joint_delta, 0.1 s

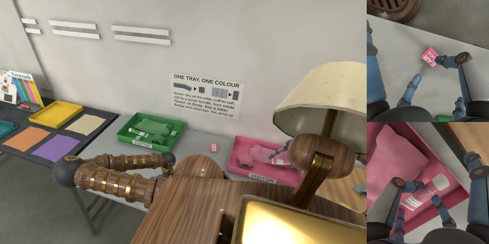R joints 31 85 -98 77 88 -80 -133, 794 -160 903, -1 2 -100, -100 0 1, 32, tips 0 -26 178, 115 0 177, 0 26 178, -121 0 176. L joints 102 96 -118 142 71 -68 12, 331 464 876, 0 0 -100, -87 49 0, 55, tips 0 38 179, 146 0 157, 0 -38 179, -142 0 161. Torso joints 321. Base. Camera -303 141 1908, 75 28 -60, 35 -94 -1

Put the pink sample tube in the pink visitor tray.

R496490493494491511500485t500509495i500500500m500487494r500500500 L499516476498491528506501i500500500m500499500r496500496 B500500500
